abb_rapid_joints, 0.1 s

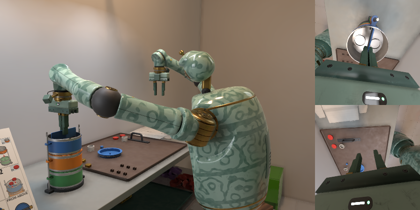R joints 150 59 -102 94 -129 153 64, 464 -354 308, -1 0 -100, -100 -1 1, 36. L joints 127 39 -98 69 -122 128 64, 610 303 215, 0 0 -100, 98 -17 0, 2. Torso joints 202. Base. Camera -65 1117 462, 34 -93 -14, -94 -35 1
T_ROB_R: MoveAbsJ [149.5,58.8,-102.0,94.3,-128.6,153.2,63.8], vmax, fine, tool0;
T_ROB_R: g_MoveTo 35.8;
T_ROB_L: MoveAbsJ [127.3,39.4,-97.8,68.9,-122.2,128.4,63.9], vmax, fine, tool0;
T_ROB_L: g_MoveTo 1.7;
Set_torso [201.9];
Set_base [0.0,0.0,0.0];

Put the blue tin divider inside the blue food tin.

T_ROB_L: MoveAbsJ [126.7,39.7,-97.4,69.6,-122.2,127.8,64.6], vmax, fine, tool0;
T_ROB_L: g_MoveTo 0.0;
Set_base [-0.2,0.0,0.0];
